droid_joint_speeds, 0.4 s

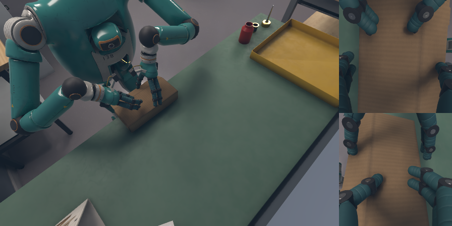R joints 27 45 -14 136 68 -80 57, 367 -102 80, 28 64 -72, 95 -8 29, 40, tips 0 -29 145, 12 28 147, -12 27 147. L joints 62 27 -45 120 59 -97 77, 370 -36 64, 14 -36 -92, -98 10 -19, 126, tips 0 75 145, 12 -74 147, -12 -74 146. Torso joints 474. Base. Camera 812 -307 716, -40 35 -85, 72 69 -6

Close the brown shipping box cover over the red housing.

[-0.04, -0.01, -0.03, -0.04, -0.04, 0.05, -0.06, 0.68, 0.000, 0.000, 0.000, 0.000, 0.000, 0.000, 0.000, 0.000, 0.000, -0.03, -0.01, -0.04, -0.12, -0.06, 0.09, -0.09, 0.05, 0.000, -0.003, 0.003, 0.000, 0.000, 0.000, 0.000, 0.000, 0.000, -0.001, -0.001, 0.000, 0.000]
